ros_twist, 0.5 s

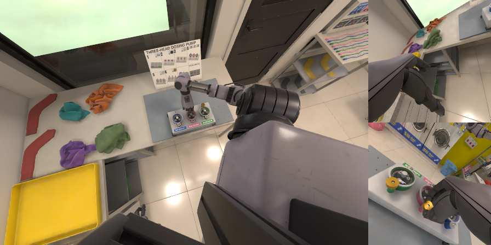R 266 -423 914, 1 0 -100, -58 82 0, 19, tips 15 29 124, 22 65 125, 5 63 125, -11 40 64, -27 38 57. L 250 240 1022, 0 0 -100, -94 34 0, 96, tips 15 12 123, 26 -105 124, 5 -106 125, -16 -106 122, -40 -102 103. Base. Camera 177 -49 1732, 10 -30 -95, -94 -33 0

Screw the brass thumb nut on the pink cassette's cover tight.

right_twist: {linear: {x: -0.001, y: 0.002, z: -0.002}, angular: {x: 0.00, y: 0.01, z: -1.76}}
right_gripper: {position: 0.004}
right_thumb: {thumb_x: -0.001, thumb_y: 0.004, thumb_z: -0.001}
right_index: {index_x: -0.002, index_y: -0.002, index_z: -0.001}
right_middle: {middle_x: 0.000, middle_y: -0.002, middle_z: -0.002}
right_ring: {ring_x: 0.000, ring_y: 0.000, ring_z: -0.007}
right_little: {little_x: 0.000, little_y: 0.000, little_z: -0.004}
left_twist: {linear: {x: 0.000, y: 0.000, z: 0.000}, angular: {x: 0.00, y: 0.00, z: 0.00}}
left_gripper: {position: 0.096}
left_thumb: {thumb_x: 0.000, thumb_y: 0.000, thumb_z: 0.000}
left_index: {index_x: 0.000, index_y: 0.000, index_z: 0.000}
left_middle: {middle_x: 0.000, middle_y: 0.000, middle_z: 0.000}
left_ring: {ring_x: 0.000, ring_y: 0.000, ring_z: 0.000}
left_little: {little_x: 0.000, little_y: 0.000, little_z: 0.000}
cmd_vel: {linear: {x: 0.000, y: 0.000}, angular: {z: 0.000}}
